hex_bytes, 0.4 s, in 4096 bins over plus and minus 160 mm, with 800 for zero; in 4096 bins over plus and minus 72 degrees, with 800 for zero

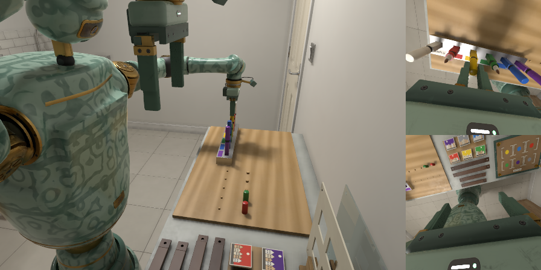R -57 113 398, 0 100 0, -20 0 -98, 110. L 132 426 1123, 0 100 0, -19 0 -98, 18. Base. Camera 590, 0 43 90, 100 1 0

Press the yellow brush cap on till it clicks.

8008008008008008000007F87FF83B800800800D86800800800
